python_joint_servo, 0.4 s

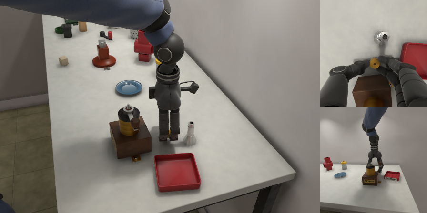R joints -43 136 25 95 -59 29 -115, 780 -520 39, 0 0 -100, -41 -91 0, 18, tips 0 -21 176, 15 20 178, -15 19 177. Torso joints 494. Base. Camera 408 -1071 618, 43 68 -59, 85 -53 2
arm.servo_j([-0.746, 2.374, 0.441, 1.665, -1.033, 0.501, -2.005])
arm.gripper.move(0.018)
arm.move_thumb(0.000, -0.021, 0.176)
arm.move_index(0.015, 0.020, 0.178)
arm.move_middle(-0.015, 0.019, 0.177)
torso.move(0.494)
base.move(0.000, 0.000, 0.000)

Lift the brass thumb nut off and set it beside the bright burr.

arm.servo_j([-0.768, 2.363, 0.455, 1.664, -1.034, 0.482, -2.007])
arm.gripper.move(0.003)
arm.move_thumb(0.000, -0.011, 0.172)
arm.move_index(0.015, 0.010, 0.174)
arm.move_middle(-0.015, 0.011, 0.174)
